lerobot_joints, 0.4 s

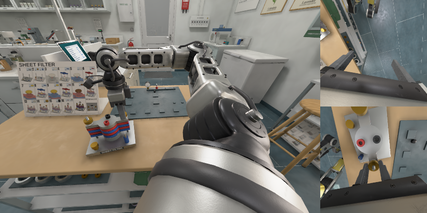R joints 118 70 -109 118 -78 92 1, 372 -301 931, 0 0 -100, 71 -71 0, 29. L joints 137 40 -100 81 124 -115 46, 407 224 1171, 0 0 -100, 0 100 0, 110. Torso joints 321. Base. Head -62 36. Camera 81 -77 1210, 38 -71 -59, -88 -47 0
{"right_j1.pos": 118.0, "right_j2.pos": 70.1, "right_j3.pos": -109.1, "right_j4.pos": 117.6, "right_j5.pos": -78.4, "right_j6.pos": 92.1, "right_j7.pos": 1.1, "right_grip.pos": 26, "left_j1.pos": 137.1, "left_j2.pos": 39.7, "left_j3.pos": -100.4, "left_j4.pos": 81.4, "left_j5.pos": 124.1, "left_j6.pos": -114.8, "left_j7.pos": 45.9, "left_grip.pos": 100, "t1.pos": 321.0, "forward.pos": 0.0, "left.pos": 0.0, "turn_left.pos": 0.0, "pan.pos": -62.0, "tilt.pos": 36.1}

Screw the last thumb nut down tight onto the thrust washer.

{"right_j1.pos": 119.7, "right_j2.pos": 70.1, "right_j3.pos": -111.3, "right_j4.pos": 117.6, "right_j5.pos": -78.2, "right_j6.pos": 91.5, "right_j7.pos": 51.7, "right_grip.pos": 0, "left_j1.pos": 137.1, "left_j2.pos": 39.7, "left_j3.pos": -100.4, "left_j4.pos": 81.6, "left_j5.pos": 124.1, "left_j6.pos": -114.7, "left_j7.pos": 46.0, "left_grip.pos": 100, "t1.pos": 321.5, "forward.pos": -0.1, "left.pos": 0.0, "turn_left.pos": 0.0, "pan.pos": -62.0, "tilt.pos": 36.1}
